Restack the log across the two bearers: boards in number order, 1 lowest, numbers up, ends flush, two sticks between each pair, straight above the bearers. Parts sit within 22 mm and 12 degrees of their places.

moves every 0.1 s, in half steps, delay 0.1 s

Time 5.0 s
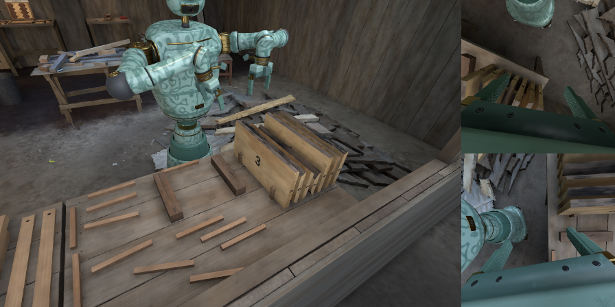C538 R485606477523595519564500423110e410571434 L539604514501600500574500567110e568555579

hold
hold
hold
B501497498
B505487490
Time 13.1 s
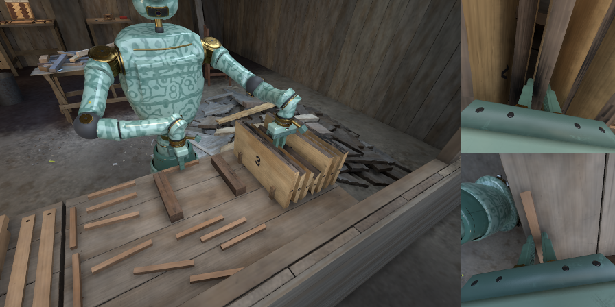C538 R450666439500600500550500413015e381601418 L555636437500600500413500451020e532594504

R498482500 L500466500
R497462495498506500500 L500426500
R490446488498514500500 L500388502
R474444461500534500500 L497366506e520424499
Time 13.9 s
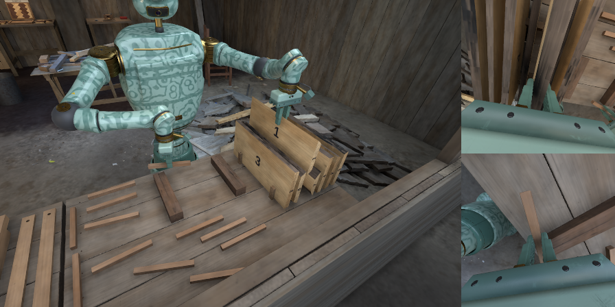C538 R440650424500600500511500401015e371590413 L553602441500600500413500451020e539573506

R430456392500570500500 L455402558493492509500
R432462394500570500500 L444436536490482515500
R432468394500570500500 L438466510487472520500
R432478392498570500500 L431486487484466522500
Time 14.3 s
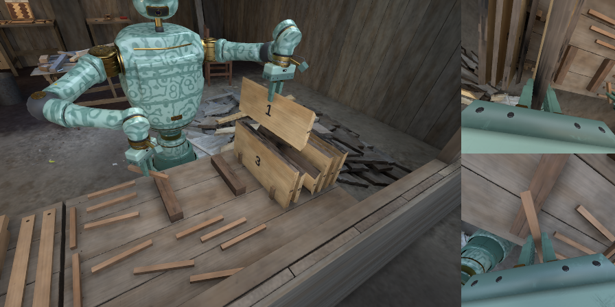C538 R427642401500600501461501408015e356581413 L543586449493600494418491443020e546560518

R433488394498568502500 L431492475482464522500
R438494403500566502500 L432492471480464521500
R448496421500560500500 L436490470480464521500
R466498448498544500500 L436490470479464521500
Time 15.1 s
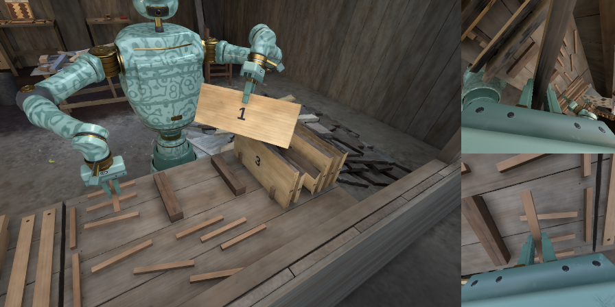C538 R410640374500600500413500451015e350577414 L515585436482587454466450420020e548570521

L424508470474464510500
L419528471472466508500
L415550473470466508500
L413568472471466506500
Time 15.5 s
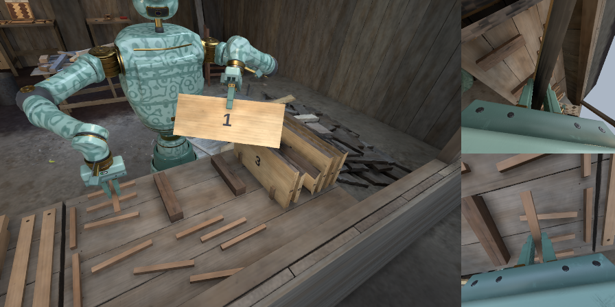C538 R410640374500600500413500451015e350577414 L499591429494575434491434426020e545578516

R500498502 L411574474471466504500e451578452
L411576474471466502500
L411578476472466500500
L417576475472468498500
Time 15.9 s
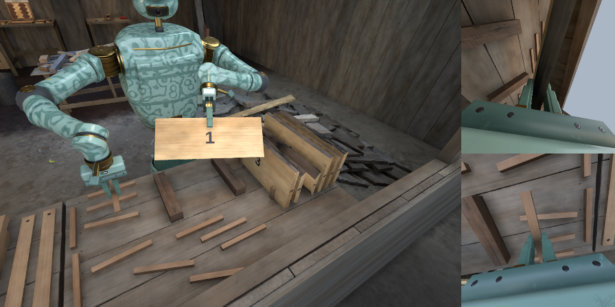C538 R410640374500600500413500451015e350577414 L482608423514560421509420440020e531594504

L425574476471468493500
L440576483471466491500
L457576489471466491500
L479574495471472489500
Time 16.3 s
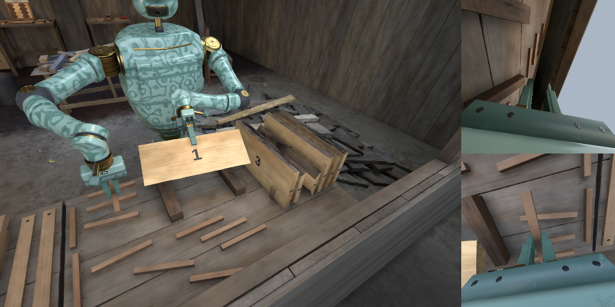C538 R410640374500600500413500451015e350577414 L471623418534545418517411458020e516608499

L494574499472480487500e456538507
L500574502474490486500e476524508
L500572502474496484500e481520507
L502558502474500484500
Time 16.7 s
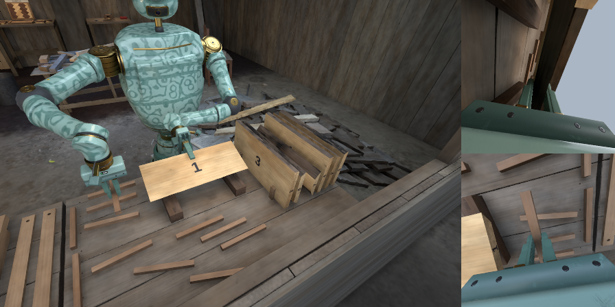C538 R410640374500600500413500451015e350577414 L469641418548524416512403479020e504618500

L502544500476500486500
L500524500481500489500
L498512502487500492500
L499504504
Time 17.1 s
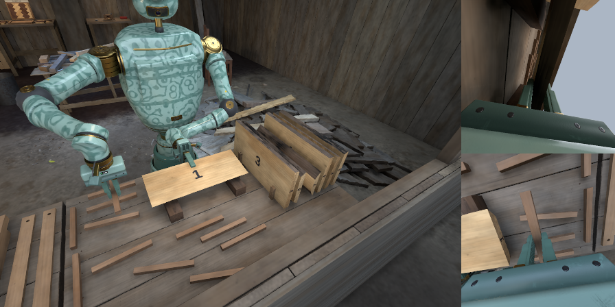C538 R410640374500600500413500451015e350577414 L469648418549510413505401491020e501621501

L500500502
L500496502496500497500
hold
hold
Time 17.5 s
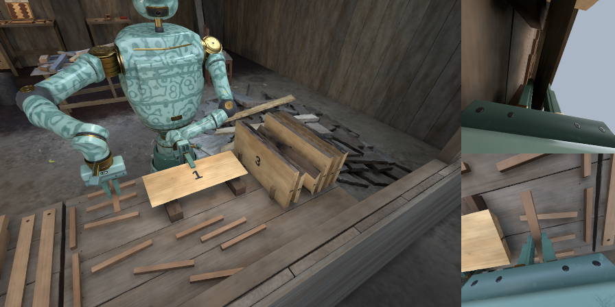C538 R410640374500600500413500451015e350577414 L469649418549508413504400492020e500621501

hold
L503496505496498497500
L505498507
L505504507496498499500
L503508507496498499500
L501510504
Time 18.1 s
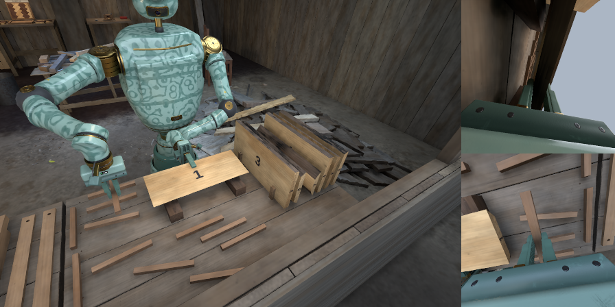C538 R410640374500600500413500451015e350577414 L470650419550508414504400493020e500622502

L500508502
L500504502
L500502502
hold
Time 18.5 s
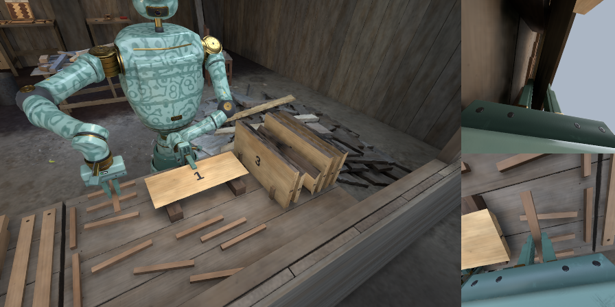C538 R410640374500600500413500451015e350577414 L470652419551506414502400494020e499623502

hold
hold
L500496502498500500500
hold
hold
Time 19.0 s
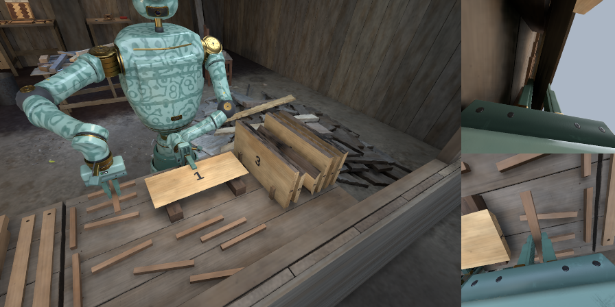C538 R410640374500600500413500451015e350577414 L470652419551505414502400495020e499623502

hold
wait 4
R505498505 L500498502500500500513
R515498510 L500498502500500500524
R535500522 L500500502
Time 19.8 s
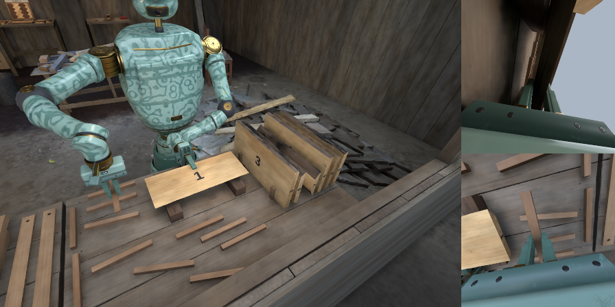C538 R411640375500600500413500451015e350577414 L470652419550506414502400494040e499623502

R558502533
R582508545 L497502506500500502500
R597516554 L492502513502500502500
R601524556 L483500530502500502500
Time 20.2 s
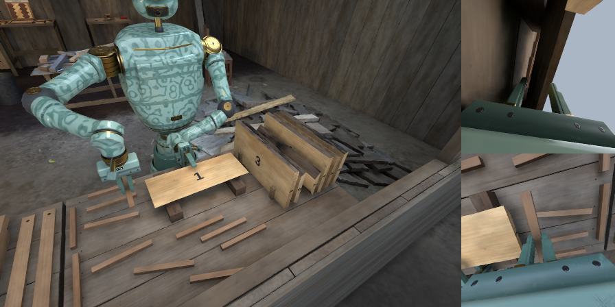C538 R424641382500600500413500451015e360579412 L470652420550506414503400494044e499624503

R595528553 L477500545
R578530545 L474498551502500500500
R558528533 L474494549504500499500
R531524519 L485480534517504493500e513500508
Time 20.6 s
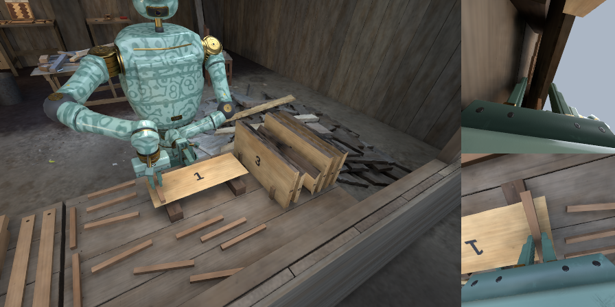C538 R441646392499600500413499451015e372582411 L466652427550508414503400493044e498627507

R513518508 L503462517532506487496e533480493
R504510503 L530444503546510481500e555464484
R500504500500502500523 L549430498552512478494e567454486
L572422495556512476500e575444487
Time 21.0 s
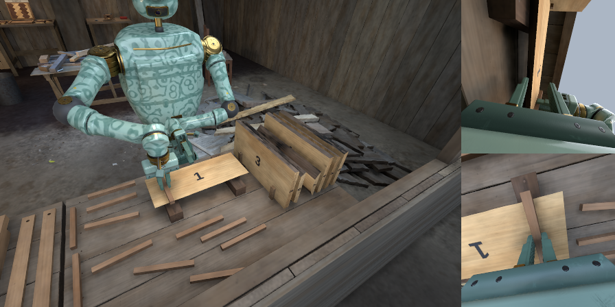C538 R445651394500600500413500451015e376584412 L466645432548522415495404472040e505624507

L586418493556512476500e575438489
R500492502 L597418491556512476500e570432493
R500482500 L601418489556512476495e564428492
R500468498500508500500 L604418492556512478500e556422491
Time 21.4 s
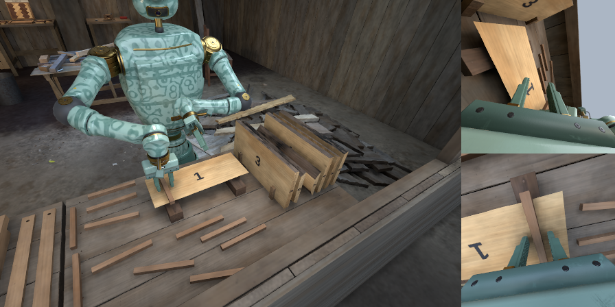C538 R445650394500600500413500451038e376583412 L485627430547550427475429435031e523608505

R499464496500520500500 L602422494556514478500
R500468486500544500500 L598430493556516480500
R502478476500564500500 L590442496555520482500
R503484468500576500500 L583458497555526486500
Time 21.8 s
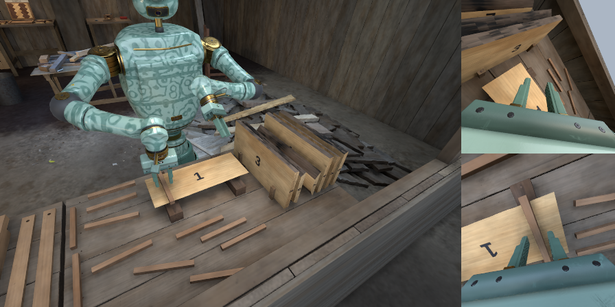C538 R445644392500600500404500472038e376579411 L506612429549569446458464416031e532592503

R504486464500580500500 L579474500552530492497
R502488464500582500500 L577486502545534497497
R502486464500582500500 L577496502538536504500
R502488464500582500500 L576502506531538509500
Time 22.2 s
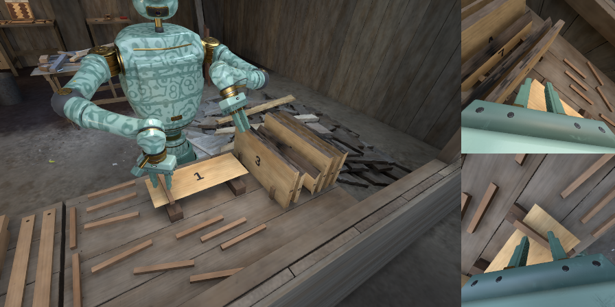C538 R446641385499600500402499522038e379576411 L521607428544582462442494419028e536585505

R504488464500582500500 L577502510528538513500
R504492464498582500500 L579502514528540515500
R504496464498580500500 L580500517530540517500
R501498466500578498500 L584500519529544519500
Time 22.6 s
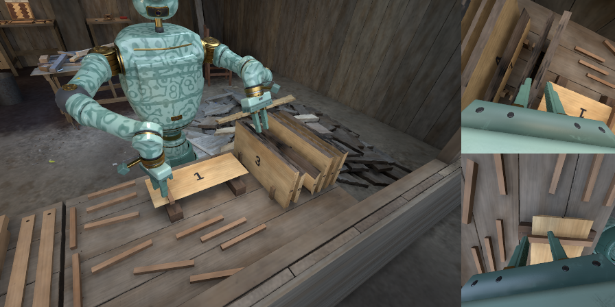C538 R446639378499600501431499573038e383574411 L537608430527592472422504438028e540584510

R500498472500572498500 L586500518531546519500
R501498482500552500500 L578500516530544517500
R500500490498530500500 L567500514528540515500
R500500498498512500500 L545498511521528509500
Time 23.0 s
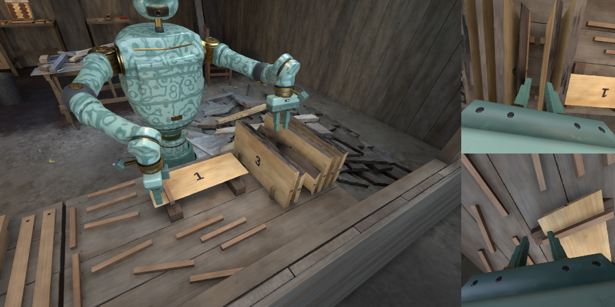C538 R447639371500600501477499597038e387573411 L556608435504600492405501469028e537576504

R500498500500504500500 L523498506512516504500
L508498503504508499500
R500498502
hold
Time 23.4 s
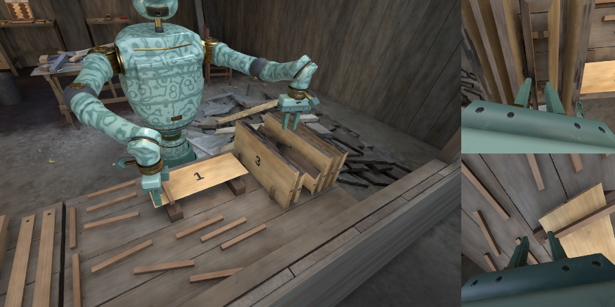C538 R447639371500600501480499598038e388573411 L561608436500600499402500480028e535573501

hold
hold
B502498503
B505495509
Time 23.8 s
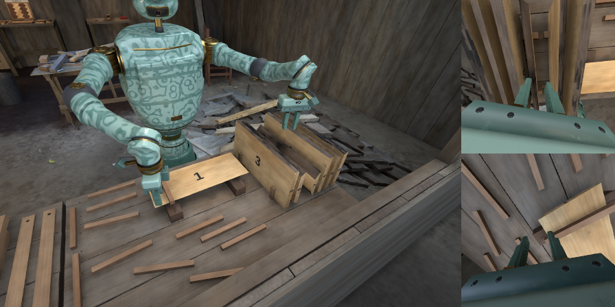C538 R447639371500600500480500598038e388573411 L561608436500600499402500480028e535573501

B509492516
L500500498 B512489522
B515486528
B517484532
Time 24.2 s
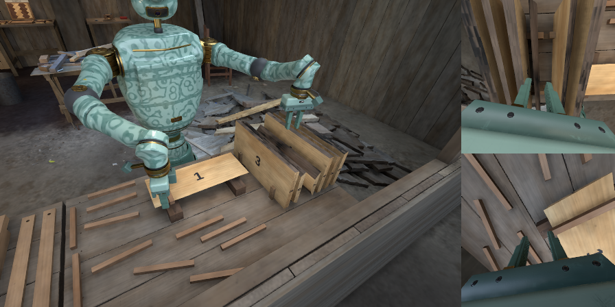C538 R454639367500600501475500597038e392573406 L565608438500600499403500475028e535573501

B519483535
B521482537
B521481538
B521481538
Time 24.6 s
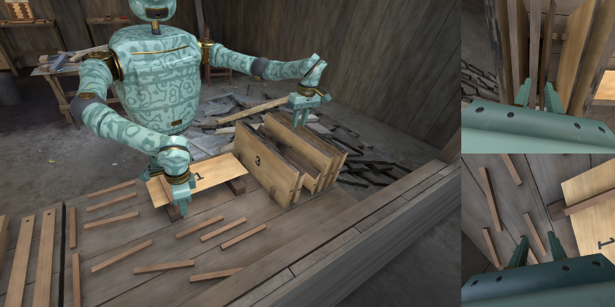C538 R470639362500600501465500594038e403573394 L572608443501600499406500465028e536573503

B519482536
B518484533
B516486529
B513488524
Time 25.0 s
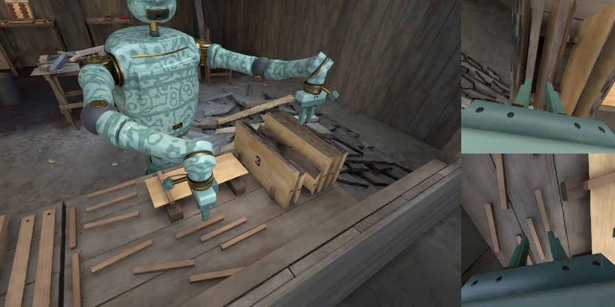C538 R485639357500600501456499590038e416573383 L579608449501600499410500456028e537573505

B509491518
B506494511
hold
hold
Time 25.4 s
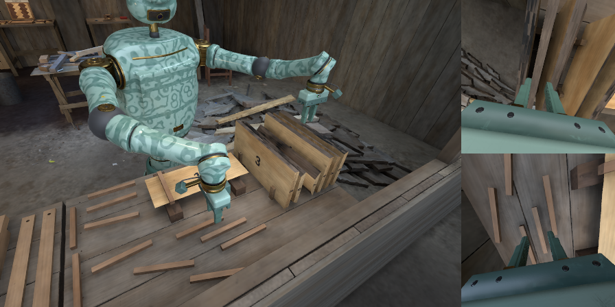C538 R492639356500600501452499588038e424573377 L582608451501600499412500452028e537573506

hold
hold
hold
L500500500500500500495
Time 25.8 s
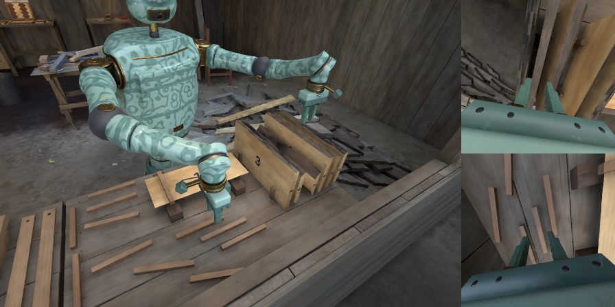C538 R492639356500600501452499588038e424573377 L582608451501600499412500452028e537573506

R500504502 L500510502
R500510502 L499522504
R498528502 L499538506502498500500
R498542502 L501546504
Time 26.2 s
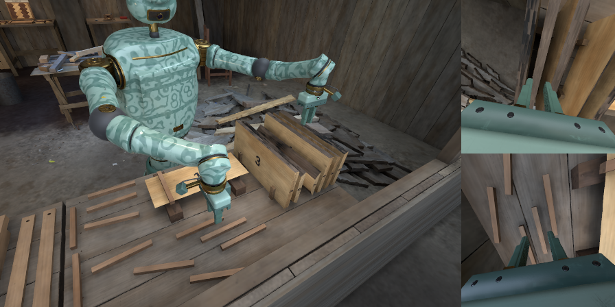C538 R492642356500600501452499588038e424574377 L582613452501600500413500451023e538576506

R498554502498498500500 L500544502
R500560500 L500534502
R500560502 L500524502
R500560502 L498520500
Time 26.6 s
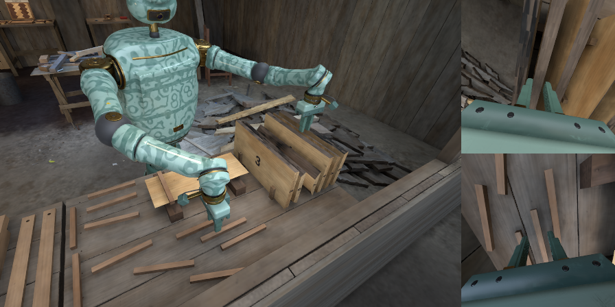C538 R492654356500600500451500587038e426581379 L582621452500600500413501451023e537580507

R498558500 L498518500
R498550500 L498518500
R500534500 L498520500
R500518502 L496520499
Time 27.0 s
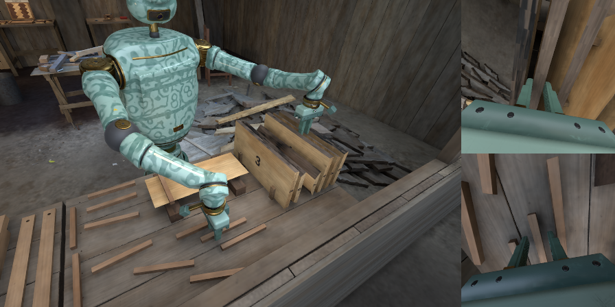C538 R492664356500600500451500587038e427586382 L582624452500600500413501451023e537582507

L496518499
R498500500500500500462 L496518501
L498520500
L500518500
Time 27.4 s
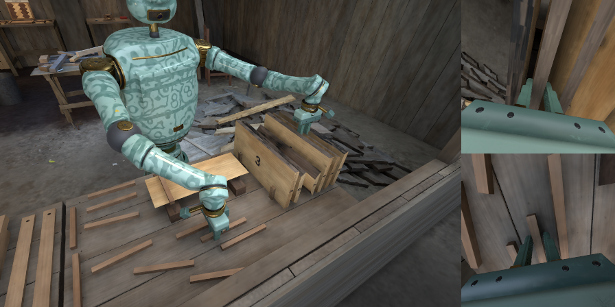C538 R492665356500600500451500587015e428587383 L582629452501600500413501451023e536584507

L500512500
L498506500
L498504502
L500500502500500500477
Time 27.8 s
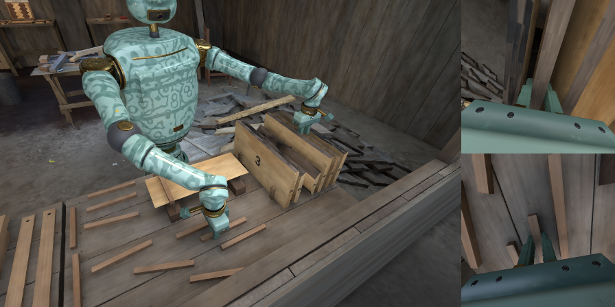C538 R492665356500600500451500587015e428587382 L582631452500600500413501451023e536585507

hold
L502498502
hold
L502498502
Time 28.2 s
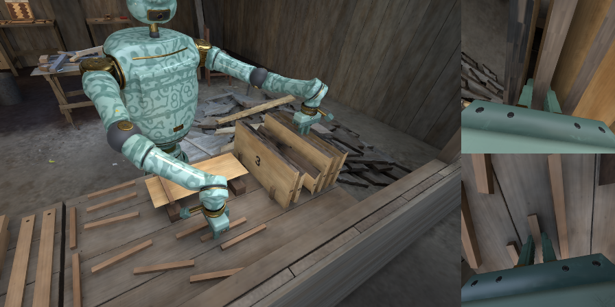C538 R492665356500600500451500587015e428587382 L582631452500600500413500451020e536585507

hold
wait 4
L502498502
hold
R500500502
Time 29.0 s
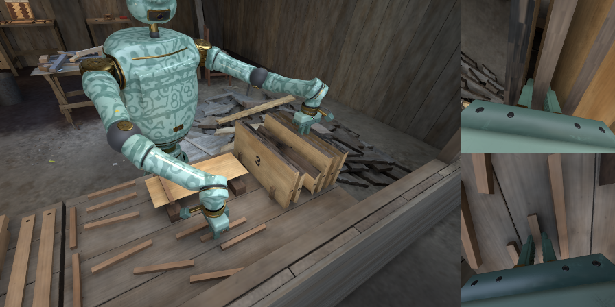C538 R492665356500600500451500587015e428587382 L582631452499600500413499451020e536585507

hold
hold
R500490500 L502484500
R498474502 L502468500
R491438503500492500500 L502428502
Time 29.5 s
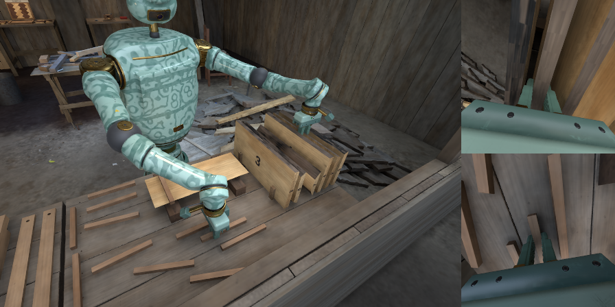C538 R492665356500600500451500587015e428587382 L582631452499600500413499451020e536585507

R479408505500480500500 L499392504
R452398509500458500500e428440454 L497372508
R423410514500438500500e406446451 L492370515
R398444518502426500500 L481376531e523430544
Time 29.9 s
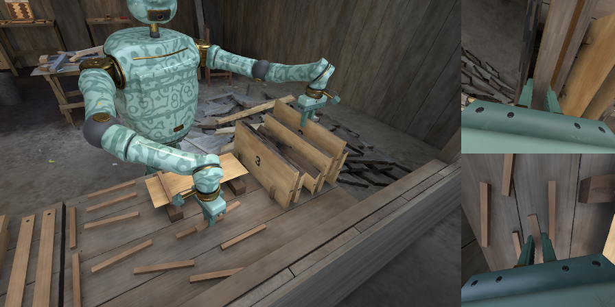C538 R486647357500600499434501575015e419578375 L582611454499600501413500451020e537576506

R385472521502420500500 L472382548e529420575
R379490526500416502500 L466398562e524422593
R376496529500416502500 L464414559498500500500e513428585
R374500531500416502500 L473442544e507448558
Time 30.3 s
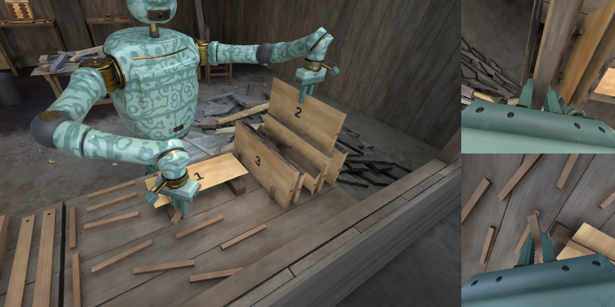C538 R463642362501600499404501527015e394574368 L577590463500600501413501451020e542562519

R376504531502418502500 L484468524e500470536
R386516529502420502500 L493482509e500484514
R403524525502428502500
R432534520500446502500
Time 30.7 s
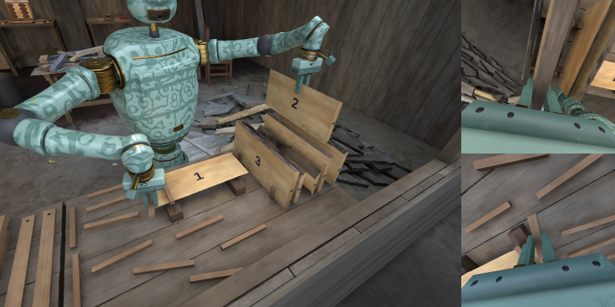C538 R437644368501600500406501465015e365574371 L574585468500600500413500451020e543555527

R462534510500468502500
R485526506500486502500
R494514501
hold
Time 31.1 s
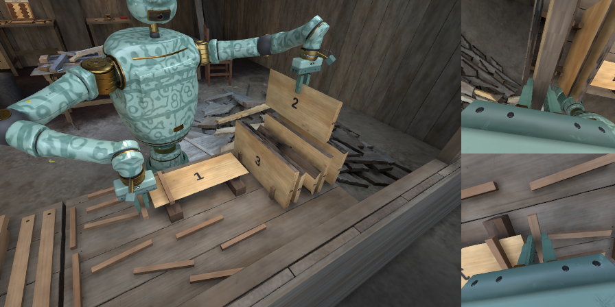C538 R432650370500600500413500451015e362576372 L574585468500600500413500451020e543554528

R498500502 L496492501
hold
hold
L498492502
R498486500e497498504 L498480502e496484499
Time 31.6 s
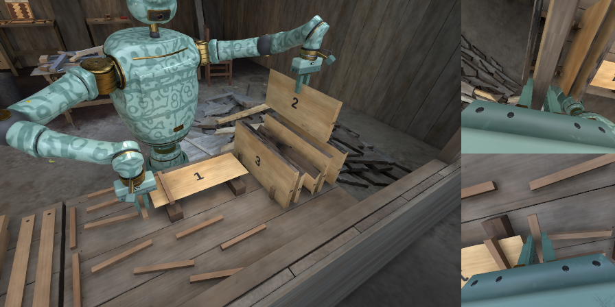C538 R432650370500600500413500452015e362576372 L574584468500600500413500451020e543554528

R498470500e493490507 L497462504e492468499
R498456502e493482509 L495448503e488454496
R498454502e495480509 L496448501e489454494
R498462500e496482510 L498458500e489460492
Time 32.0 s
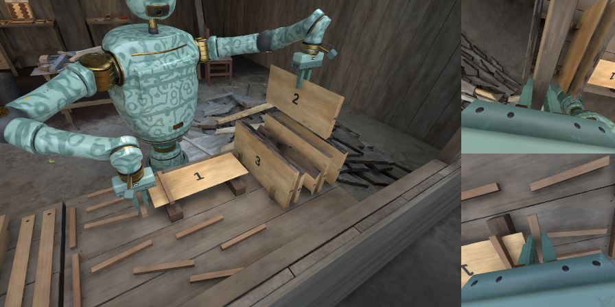C538 R432645370500600500413500452015e361574374 L574579468500600500413500451020e542549527

R500478500e499488508 L500476498e493474495
Re497500506
hold
hold
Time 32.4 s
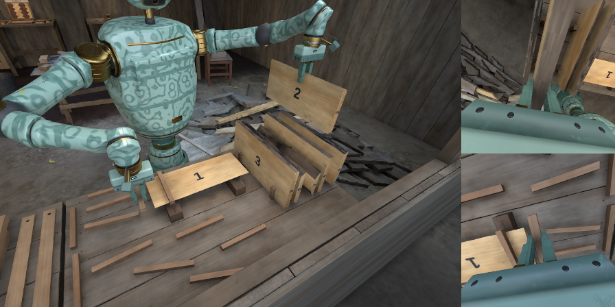C538 R432640370500600500412500452015e361572375 L574574468500600500413500451020e540544526

hold
hold
B498498500
B492491500
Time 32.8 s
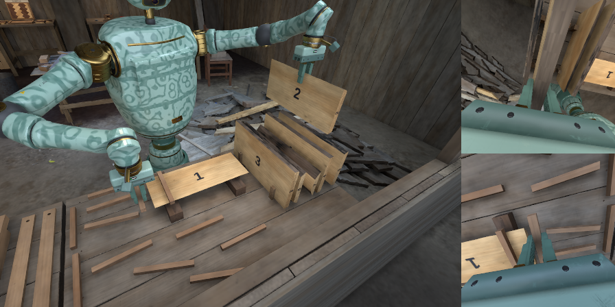C538 R432640370500600500413500452015e360572375 L574574468500600500413500451020e540544526

B484481500
B479474501
B477472501
B479475501
